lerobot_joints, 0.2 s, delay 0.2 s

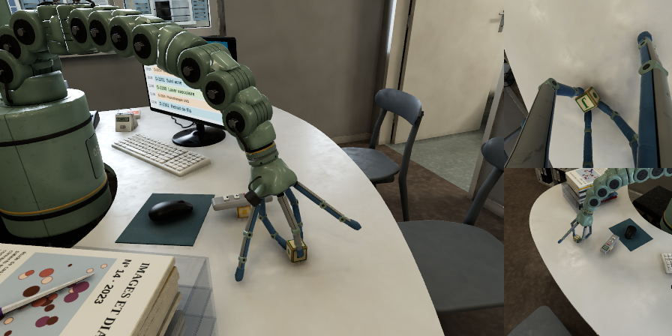R joints 30 30 9 5 3 18 -137, 572 -490 757, 25 -21 -94, 5 98 -21, 35, tips 0 -23 191, 128 -42 174, 14 19 191, -14 19 191, -122 -40 180. Torso joints 121. Camera 360 -1006 1205, 22 88 -43, 96 -26 -4
{"j1.pos": 29.8, "j2.pos": 29.9, "j3.pos": 8.7, "j4.pos": 4.6, "j5.pos": 2.9, "j6.pos": 17.5, "j7.pos": -137.3, "grip.pos": 19, "thumb_x.pos": 0.0, "thumb_y.pos": -23.2, "thumb_z.pos": 191.2, "index_x.pos": 128.1, "index_y.pos": -41.6, "index_z.pos": 174.5, "middle_x.pos": 14.2, "middle_y.pos": 19.5, "middle_z.pos": 190.9, "ring_x.pos": -14.1, "ring_y.pos": 19.4, "ring_z.pos": 191.0, "little_x.pos": -121.8, "little_y.pos": -39.6, "little_z.pos": 179.5, "t1.pos": 121.0}

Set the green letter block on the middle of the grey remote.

{"j1.pos": 29.2, "j2.pos": 27.1, "j3.pos": 9.1, "j4.pos": 6.4, "j5.pos": -0.3, "j6.pos": 17.8, "j7.pos": -136.2, "grip.pos": 11, "thumb_x.pos": 0.0, "thumb_y.pos": -10.5, "thumb_z.pos": 187.4, "index_x.pos": 112.7, "index_y.pos": -36.9, "index_z.pos": 184.6, "middle_x.pos": 8.8, "middle_y.pos": 11.3, "middle_z.pos": 187.7, "ring_x.pos": -8.6, "ring_y.pos": 12.1, "ring_z.pos": 188.4, "little_x.pos": -119.6, "little_y.pos": -38.5, "little_z.pos": 180.8, "t1.pos": 121.1}
